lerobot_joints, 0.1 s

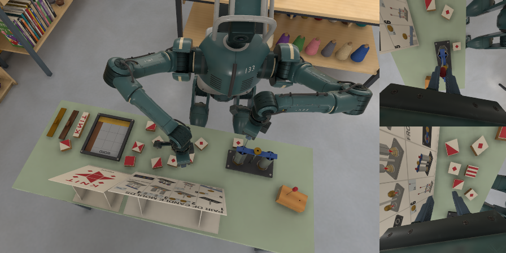R joints 127 37 -126 105 -64 73 130, 443 -177 974, 0 0 -100, -97 -26 0, 46. L joints 118 30 -89 108 118 -96 143, 364 74 1081, 0 0 -100, -89 46 0, 15. Torso joints 341. Base. Camera 774 -107 1890, -46 -5 -88, -9 100 -1
{"right_j1.pos": 127.1, "right_j2.pos": 37.1, "right_j3.pos": -125.9, "right_j4.pos": 105.4, "right_j5.pos": -64.3, "right_j6.pos": 73.0, "right_j7.pos": 130.2, "right_grip.pos": 41, "left_j1.pos": 118.3, "left_j2.pos": 29.5, "left_j3.pos": -89.3, "left_j4.pos": 108.1, "left_j5.pos": 118.0, "left_j6.pos": -96.0, "left_j7.pos": 142.6, "left_grip.pos": 13, "t1.pos": 340.5, "forward.pos": 0.0, "left.pos": 0.0, "turn_left.pos": 0.0}

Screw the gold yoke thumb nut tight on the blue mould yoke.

{"right_j1.pos": 127.1, "right_j2.pos": 37.1, "right_j3.pos": -125.9, "right_j4.pos": 105.5, "right_j5.pos": -64.4, "right_j6.pos": 72.9, "right_j7.pos": 130.2, "right_grip.pos": 41, "left_j1.pos": 114.9, "left_j2.pos": 30.3, "left_j3.pos": -93.1, "left_j4.pos": 112.5, "left_j5.pos": 113.5, "left_j6.pos": -90.8, "left_j7.pos": 144.1, "left_grip.pos": 0, "t1.pos": 341.5, "forward.pos": 0.0, "left.pos": -0.2, "turn_left.pos": 0.0}
